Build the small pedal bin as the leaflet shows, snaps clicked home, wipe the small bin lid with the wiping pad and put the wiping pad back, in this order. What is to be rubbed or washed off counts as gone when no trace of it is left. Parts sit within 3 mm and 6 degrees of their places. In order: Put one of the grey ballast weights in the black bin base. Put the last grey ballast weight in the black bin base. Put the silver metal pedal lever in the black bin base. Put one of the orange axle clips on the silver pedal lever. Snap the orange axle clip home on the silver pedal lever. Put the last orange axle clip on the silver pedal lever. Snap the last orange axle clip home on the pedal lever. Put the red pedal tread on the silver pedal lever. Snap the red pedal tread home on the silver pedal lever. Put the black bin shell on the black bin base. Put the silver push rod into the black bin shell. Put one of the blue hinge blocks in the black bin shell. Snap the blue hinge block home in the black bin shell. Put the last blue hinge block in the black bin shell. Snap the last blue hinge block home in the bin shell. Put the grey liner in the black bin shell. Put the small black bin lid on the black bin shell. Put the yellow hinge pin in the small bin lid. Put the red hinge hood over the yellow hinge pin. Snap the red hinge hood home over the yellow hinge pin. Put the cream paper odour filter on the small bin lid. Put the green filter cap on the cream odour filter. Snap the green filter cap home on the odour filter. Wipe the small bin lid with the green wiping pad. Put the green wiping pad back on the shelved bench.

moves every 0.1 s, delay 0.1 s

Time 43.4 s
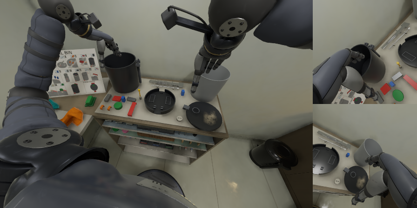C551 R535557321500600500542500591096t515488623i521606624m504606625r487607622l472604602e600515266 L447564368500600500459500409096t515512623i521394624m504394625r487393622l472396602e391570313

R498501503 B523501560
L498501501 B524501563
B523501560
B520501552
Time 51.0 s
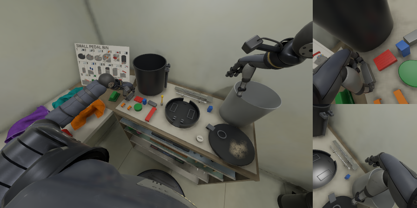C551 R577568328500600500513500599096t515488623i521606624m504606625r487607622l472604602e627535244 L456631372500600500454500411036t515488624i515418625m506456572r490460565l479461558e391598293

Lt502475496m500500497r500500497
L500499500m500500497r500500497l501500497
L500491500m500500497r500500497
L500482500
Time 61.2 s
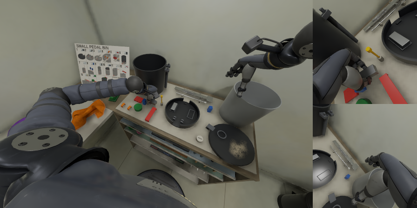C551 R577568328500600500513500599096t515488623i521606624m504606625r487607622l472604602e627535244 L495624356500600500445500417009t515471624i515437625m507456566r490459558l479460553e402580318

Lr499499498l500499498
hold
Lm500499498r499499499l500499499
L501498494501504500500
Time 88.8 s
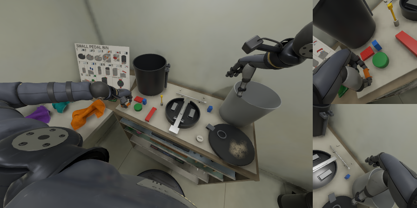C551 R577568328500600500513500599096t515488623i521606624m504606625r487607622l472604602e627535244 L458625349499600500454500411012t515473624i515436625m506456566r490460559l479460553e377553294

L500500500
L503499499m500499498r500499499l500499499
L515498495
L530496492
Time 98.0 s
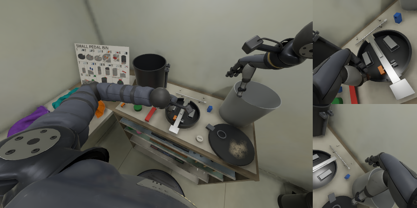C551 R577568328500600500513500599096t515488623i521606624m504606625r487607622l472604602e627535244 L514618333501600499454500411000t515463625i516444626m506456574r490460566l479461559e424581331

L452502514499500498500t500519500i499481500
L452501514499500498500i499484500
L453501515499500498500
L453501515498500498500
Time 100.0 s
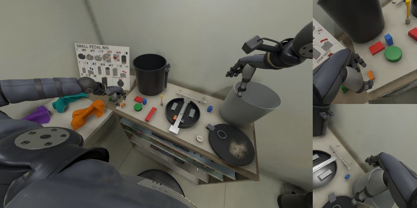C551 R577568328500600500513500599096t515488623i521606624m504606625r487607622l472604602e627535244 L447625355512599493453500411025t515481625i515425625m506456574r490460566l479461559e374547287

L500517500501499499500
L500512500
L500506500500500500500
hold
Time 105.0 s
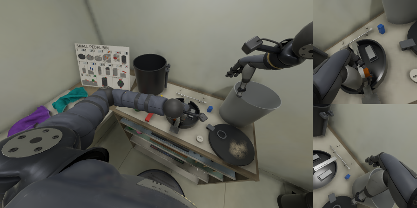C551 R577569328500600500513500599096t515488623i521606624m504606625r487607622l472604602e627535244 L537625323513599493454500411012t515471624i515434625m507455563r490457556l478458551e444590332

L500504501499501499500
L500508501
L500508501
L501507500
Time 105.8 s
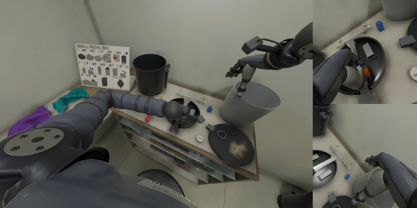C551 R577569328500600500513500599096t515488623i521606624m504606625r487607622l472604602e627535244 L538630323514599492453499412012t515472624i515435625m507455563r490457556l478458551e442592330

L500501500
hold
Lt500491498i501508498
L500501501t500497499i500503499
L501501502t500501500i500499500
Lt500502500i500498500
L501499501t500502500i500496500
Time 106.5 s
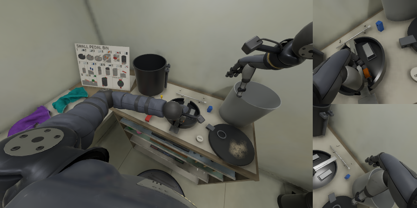C551 R577569328500600500513500599096t515488623i521606624m504606625r487607622l472604602e627535244 L538630324514599492453499412014t515474625i515434625m507455563r490457556l478458551e442592330

L500492501
L500486500500500501500t500501500i500499500
L500487499502500504500
L501492498504500508500t500501500m500501503r500502502l500501502
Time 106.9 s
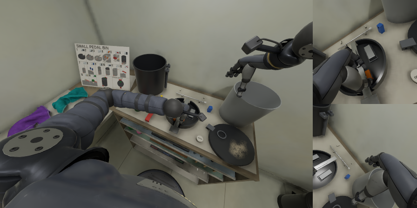C551 R577569328500600500513500599096t515488623i521606624m504606625r487607622l472604602e627535244 L538626324513599492453499411018t515476625i515431625m507455563r490457556l478458551e443591331

L502497498505500509500i500499500m500501506r500501504l501502503
L502499499505500509500r500502507l501502505
L500500499m500500506l500501503
L499500500501500502500m500500505r500500504l500500502
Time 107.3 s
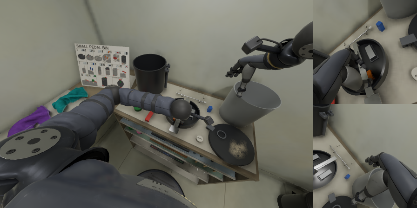C551 R577569328500600500513500599096t515488623i521606624m504606625r487607622l472604602e627535244 L538625323500600499454499411018t515477625i515430625m507456568r490459561l479460555e451589333

L499500500m499500505r500500502l500500502
Lr500500502
Lt500495500i500503501r500501503l501501503
Lt500494500m500500501
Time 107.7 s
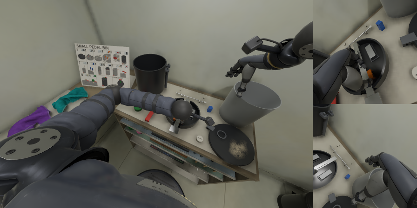C551 R577569328500600500513500599096t515488623i521606624m504606625r487607622l472604602e627535244 L538625323499600500454499411018t515477625i515430625m506456573r490459564l478461557e452588333

Li500505500
Lt500495500i500507500
Lt500495500i500507500
Li500506500
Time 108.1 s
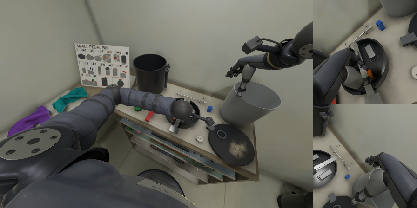C551 R577569328500600500513500599096t515488623i521606624m504606625r487607622l472604602e627535244 L538625323499600500454499411009t515470625i515436626m506456574r490460566l479461559e452588333

Lt500495500i501507500
Lt500495500
Lt500497499i501504499
Lt500492498i501509497m500500498r500500498l500499499
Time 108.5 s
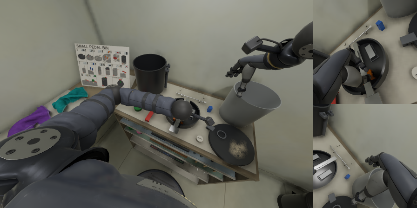C551 R577569328500600500513500599096t515488623i521606624m504606625r487607622l472604602e627535244 L538625323499600500454499411000t515464625i516443626m506456574r490460566l479461559e452588333

L500501500t500499500i500501500m500500501r500501500l500499500
L500505500m500500501r500501500e499499501
L500509500m500500501r500500501l500500501
L500511500i500499500
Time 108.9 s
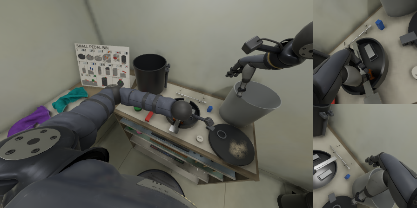C551 R577568328500600500513500599096t515488623i521606624m504606625r487607622l472604602e627535244 L538626323499600500454499411000t515462624i516445626m506456575r490460566l479461559e452588333

L499514499i500498500
L499517499
L499521500
L499522500i499498500
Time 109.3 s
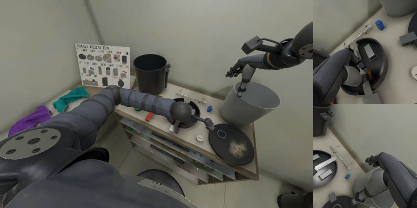C551 R577568329500600501513499599096t515488623i521606624m504606625r487607622l472604602e627535245 L539627324501600501454501411000t515462624i516445625m506456574r490460566l478461560e452589334

hold
hold
L499519500t501500500
L499510500t501496499i500503499m500500499r500500499l500500499
L500498501t501492498i501508498m500500497r500500497l501500497
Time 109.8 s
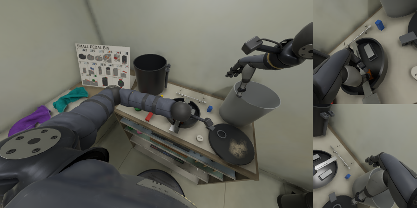C551 R577568329500600501513499599096t515488623i521606624m504606625r487607622l472604602e627535245 L538627324501600500454501411000t515461624i516444625m506456574r490460566l478461559e452589333

L500488501t502490497i502510497
L500481499t501492497m500500497r500500497e503489505
L499486498t500504501i500497501m500500502r500500502l500500502
Li499497501r500500502l500500502
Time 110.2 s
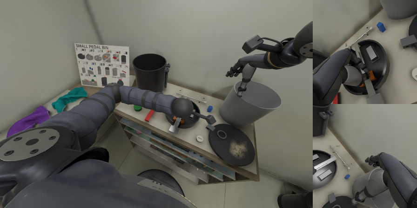C551 R577568328500600500513500599096t515488623i521606624m504606625r487607622l472604602e627535244 L538622323500600500454499411000t515458623i517447624m506456571r490460563l479461557e453587333

Li499497501
Lr500500501l500500501
hold
hold
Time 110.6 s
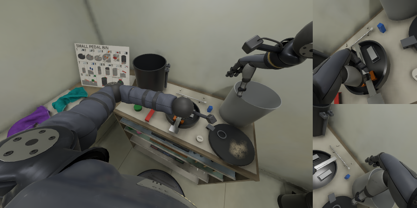C551 R577568328500600500513500599096t515488623i521606624m504606625r487607622l472604602e627535244 L538621323499600500454499411000t515462624i516444625m506456574r490460566l479461559e453586334

L492490504
L483482511
L471482519
L461486525t500505500i499495500
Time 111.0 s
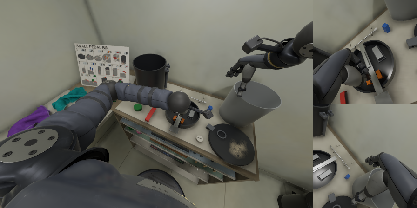C551 R577568328500600500513500599096t515488623i521606624m504606625r487607622l472604602e626535244 L533616327499600500453499411000t515462624i516444625m506456574r490460566l479461559e449584335

L456489527t500513500i499487500e446486495
L455491527t500516500i499484500e444483491
L455494528e444483486
L456497529500499500500
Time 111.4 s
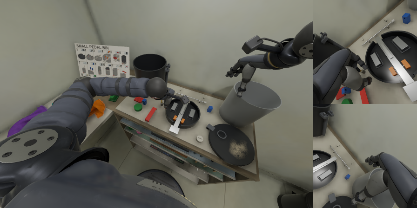C551 R577568328500600500513500599096t515488623i521606624m504606625r487607622l472604602e627535244 L514612339500600500453500411016t515475624i515432625m506456574r490460566l479461559e426578333

L456501528
L455504528
L455506528
L458508527
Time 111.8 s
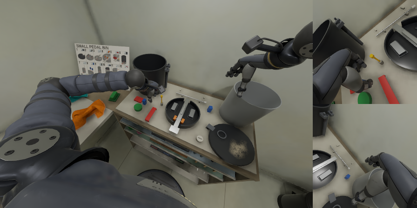C551 R577568328500600500513500599096t515488623i521606624m504606625r487607622l472604602e627535244 L494613352500600500454499411022t515479624i515428625m506456574r490460566l479461559e404571323

L469515519
L482519511
L493513505
L499505501
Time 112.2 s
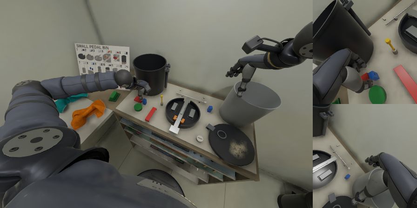C551 R577568328500600500513500599096t515488623i521606624m504606625r487607622l472604602e627535244 L482619359500600499454499411022t515479624i515428625m506456574r490460566l479461559e393568314

hold
hold
L499509499
L499517499
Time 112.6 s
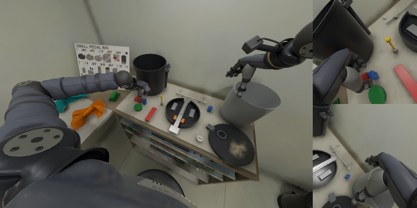C551 R577568328500600500513500599096t515488623i521606624m504606625r487607622l472604602e627535244 L482620359500600500454500411022t515479624i515428625m506456574r490460566l479461559e393568314

L500517500500499500500
L500512500
L500507499
hold
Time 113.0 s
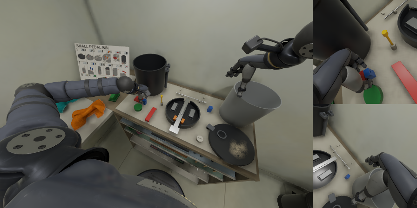C551 R577568328500600500513500599096t515488623i521606624m504606625r487607622l472604602e627535244 L481626359499600500455499411022t515479624i515428625m506456574r490460566l479461559e393570314

hold
Lt500496500i500504500
Lt500495500i500505500
Lt500495500i500505500
Lt500496500i500505500
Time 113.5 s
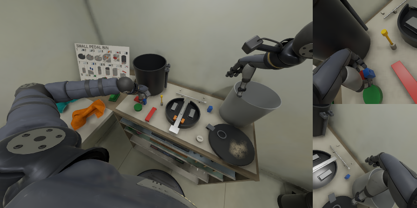C551 R577568328500600500513500599096t515488623i521606624m504606625r487607622l472604602e627535244 L482627359500600500455499411016t515475624i515431626m506456574r490460566l479461559e393571314

Lt500496500i500505500
Li500505500
Lt500496500i500506500
Lt500496500i501506500
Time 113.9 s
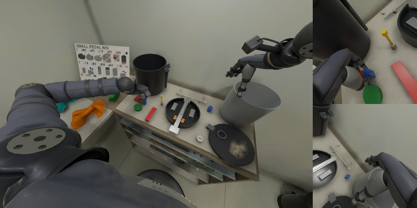C551 R577568328500600500513500599096t515488623i521606624m504606625r487607622l472604602e627535244 L482627359500600500455500411010t515472624i515436626m506456574r490460566l479461559e393571314

Lt500495499i501506498
Lt501489497i502512496m500500497r500500497l500500498
Lt501483494i502517493l501500497
Li502515494m500500497r500500497
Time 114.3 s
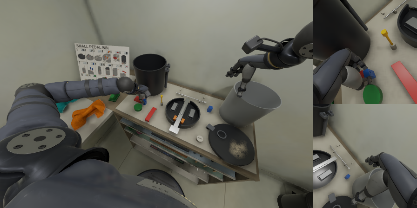C551 R577568328500600500513500599096t515488623i521606624m504606625r487607622l472604602e627535244 L482627359500600500455500411008t515470624i516439625m506456572r490460564l479461558e393571314

L500498500t502482494i503517494m500500497r500500497l501499497
L500490500m500500497r500500497
L500482500m500500497l500500498
L500480500t502483495m500500497r500500497l500500498e498491501
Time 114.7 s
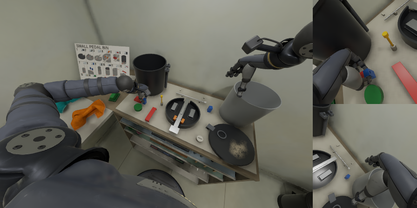C551 R577568328500600500513500599096t515488623i521606624m504606625r487607622l472604602e627535244 L482624359500600500455500411007t515470624i516438625m506456569r490460561l479460555e393570314

L500483500e498491501
L500490500m500500497r500499497l500499498
L500497500
Lm500500497l500499498
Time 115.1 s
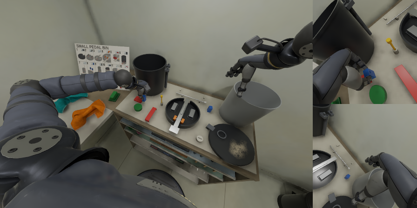C551 R577568328500600500513500599096t515488623i521606624m504606625r487607622l472604602e627535244 L482618359500600500455500411008t515470624i516439625m506456566r491460558l479460553e392567314

Lr499499499
L502500499
L512501494501499500500
L521504490502498500500m500499499r500498499l500499500
L519511491
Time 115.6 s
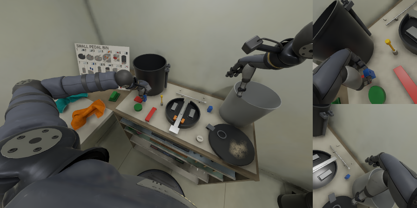C551 R577568328500600500513500599096t515488623i521606624m504606625r487607622l472604602e627535244 L484618358500600500456500410008t515470624i516439625m506456563r490459557l478459551e394568316

L513516494501499500500
L506512497
hold
hold
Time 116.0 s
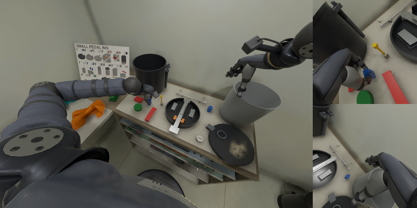C551 R577568328500600500513500599096t515488623i521606624m504606625r487607622l472604602e627535244 L490623355500600502457502410008t515470624i516438625m506455563r490457556l478458551e399573319

hold
L500504500499500500500
L499508500
L499508500
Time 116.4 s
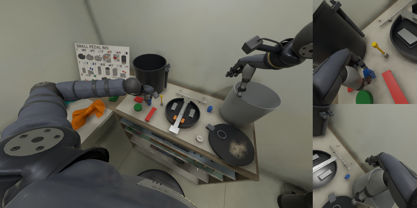C551 R577568328500600500513500599096t515488623i521606624m504606625r487607622l472604602e627535244 L490624355500600501457501410008t515470624i516438625m506455563r490457556l478458551e399573319

L500506500
hold
L500501500
hold
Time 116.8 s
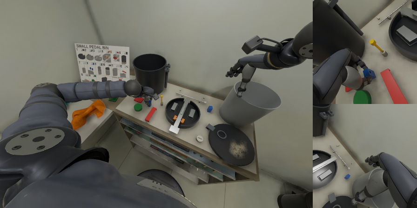C551 R577568328500600500513500599096t515488623i521606624m504606625r487607622l472604602e627535244 L490627355500600501457501410008t515470624i516438625m506455563r490457556l478458551e399574319

hold
Lt502487496i501513496
Lt501496499i501504499
Lt500501500i500499500
Lt500502500i501498500
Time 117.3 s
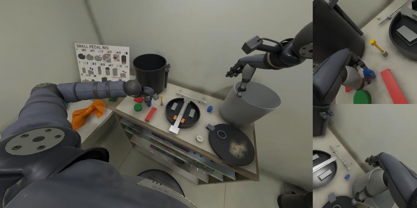C551 R577568328500600500513500599096t515488623i521606624m504606625r487607622l472604602e627535244 L490627355500600501457501410009t516470624i516438626m507455563r490457556l478458551e399574318

Lt500503500i500497500
Lt500504500i500496500
Lt500507500i500492500m500501505r500500503l501502503
Li499493500m500501506r500501504l500501503
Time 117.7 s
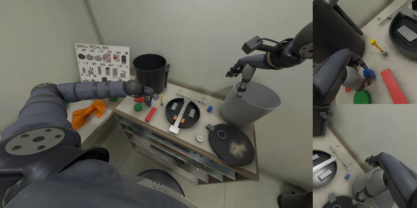C551 R577568328500600500513500599096t515488623i521606624m504606625r487607622l472604602e627535244 L490627355500600501457501410013t515473624i516435626m507455563r490457556l478458551e399574318

Lt500503500m500500506r500502507l500501504
Lt500501500m500500506l500501502
Lm500500505r500500503l501502504
Lm500501504r500500502l501501504
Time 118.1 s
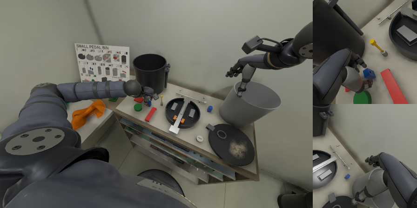C551 R577568328500600500513500599096t515488623i521606624m504606625r487607622l472604602e627535244 L490627355500600501457501410022t515478624i515428626m507456570r490459562l478459555e399574318

L500497500m500500502r500500502
L500486500500501500500r500501503l500500502
L499476500500503500500m500500501r500501501
L498480501501508500500r500501501
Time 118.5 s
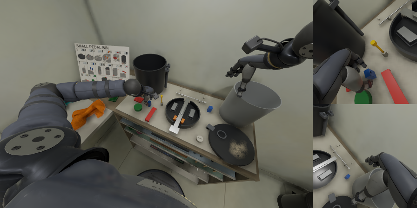C551 R577568328500600500513500599096t515488623i521606624m504606625r487607622l472604602e627535244 L490624355500600501457501410022t515479624i515428626m507456573r490459565l479461559e399573318

L496488502502514501500
L496495502502517501500
L495499502502518501500
L495501502502518500500
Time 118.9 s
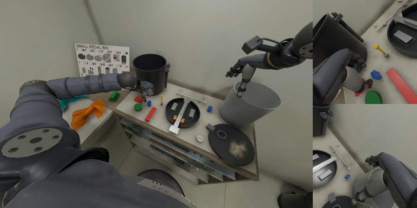C551 R577568328500600500513500599096t515488623i521606624m504606625r487607622l472604602e627535244 L488618356499600504441502419022t515479624i515428626m507457574r490460566l479461559e395569316

L495501503502518500500
L495501503503518501500
L495500503503518501500
L495500502502518501500
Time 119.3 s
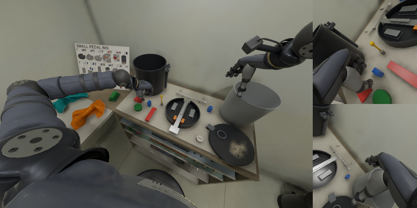C551 R577568328500600500513500599096t515488623i521606624m504606625r487607622l472604602e627535244 L486618357500600508421504439022t515479624i515428626m507457574r490460566l479461559e391567313

L495501502502518501500
L496501502503518501500
L495500503503518500500
L495500503502518500500
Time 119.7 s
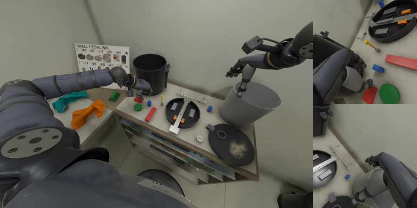C551 R577568328500600500513500599096t515488623i521606624m504606625r487607622l472604602e627535244 L484619358501599511407505463022t515479624i515428626m507457574r490460566l479461559e389565311

L495501503502518501500
L495501502503518501500
L495501502503518501500t500504501i500496500
L493501504502518502500t500513501i500488500e503499504
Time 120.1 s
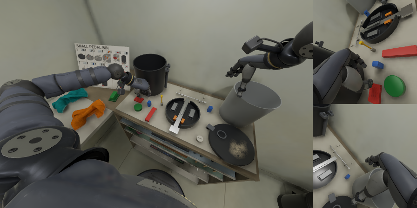C551 R577568328500600500513500599096t515488623i521606624m504606625r487607622l472604602e627535244 L482619360503599514401505490022t515479624i515428626m507457574r490460566l479461559e389565311

L491501505502518502500t500516500i500484500
L489501506503518501500
L487502507502518501500
L485503509502518501500
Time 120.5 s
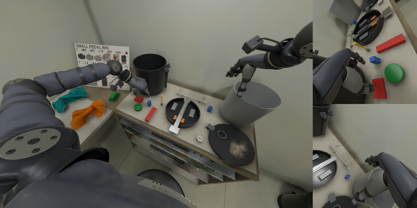C551 R577568328500600500513500599096t515488623i521606624m504606625r487607622l472604602e627535244 L477619362506598517402503521045t515494624i515412626m507456574r490460566l479461559e391565313

L484506510502517501500
L486512508502514501500
L491516505502510500500
L495512503
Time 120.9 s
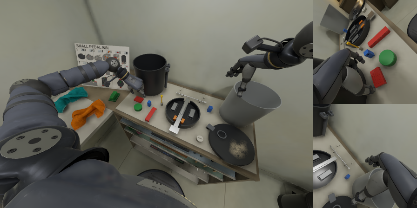C551 R577568328500600500513500599096t515488623i521606624m504606625r487607622l472604602e627535244 L471623366509598518410501543046t515495624i515411626m507456574r490460566l479461559e393568315

hold
hold
hold
hold
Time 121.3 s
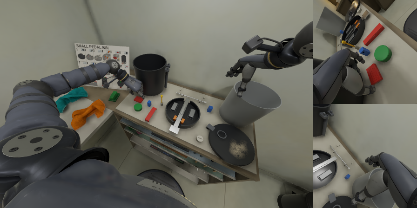C551 R577568328500600500513500599096t515488623i521606624m504606625r487607622l472604602e627535244 L471625367510598518411501545046t515495624i515411626m507456574r490460566l479461559e393568315

L501509500500500501500
L501518500
L501518500
L500513500
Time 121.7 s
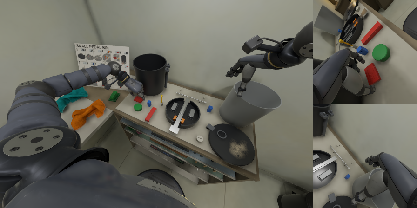C551 R577568328500600500513500599096t515488623i521606624m504606625r487607622l472604602e627535244 L471629367509598518411500545046t515495624i515411626m507456574r490460566l479461559e394570315

hold
L500501500
L500500500t500494500i500503500
Li500504500
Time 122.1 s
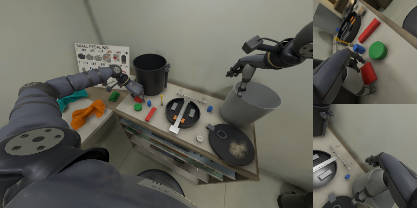C551 R577568328500600500513500599096t515488623i521606624m504606625r487607622l472604602e627535244 L471633367509598518411500545046t515495624i515411626m507456574r490460566l479461559e395571316

Lt500494500
Lt500495500i500504500
Lt500496500i500504500
Li500504500
